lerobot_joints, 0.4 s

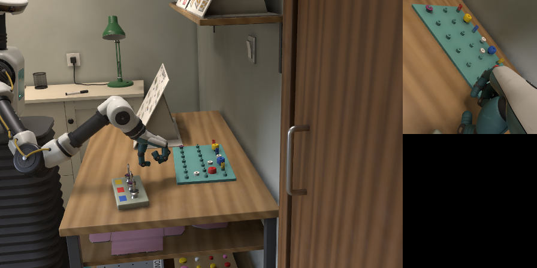R joints 35 36 99 48 -89 -13, 565 -375 48, 0 0 -100, 93 37 0, 14, tips 17 26 106, 17 67 108, 7 44 74, -10 40 66, -21 39 60. Torso joints 238. Base. Camera 537 -1767 594, 12 94 -30, 99 -14 -3
{"j1.pos": 35.4, "j2.pos": 36.0, "j3.pos": 98.7, "j4.pos": 48.5, "j5.pos": -88.7, "j6.pos": -12.5, "grip.pos": 15, "thumb_x.pos": 17.3, "thumb_y.pos": 26.3, "thumb_z.pos": 106.5, "index_x.pos": 17.2, "index_y.pos": 67.2, "index_z.pos": 107.7, "middle_x.pos": 6.5, "middle_y.pos": 43.8, "middle_z.pos": 74.0, "ring_x.pos": -9.9, "ring_y.pos": 40.1, "ring_z.pos": 66.2, "little_x.pos": -21.0, "little_y.pos": 39.4, "little_z.pos": 59.8, "t1.pos": 238.2, "forward.pos": 0.0, "left.pos": 0.0, "turn_left.pos": 0.0}

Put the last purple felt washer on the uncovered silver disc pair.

{"j1.pos": 35.4, "j2.pos": 36.0, "j3.pos": 98.6, "j4.pos": 48.5, "j5.pos": -88.7, "j6.pos": -12.6, "grip.pos": 15, "thumb_x.pos": 17.3, "thumb_y.pos": 26.1, "thumb_z.pos": 107.0, "index_x.pos": 17.7, "index_y.pos": 66.6, "index_z.pos": 107.6, "middle_x.pos": 6.5, "middle_y.pos": 43.9, "middle_z.pos": 74.1, "ring_x.pos": -10.1, "ring_y.pos": 40.2, "ring_z.pos": 65.8, "little_x.pos": -20.8, "little_y.pos": 39.5, "little_z.pos": 59.5, "t1.pos": 238.2, "forward.pos": -5.4, "left.pos": -23.7, "turn_left.pos": 8.5}
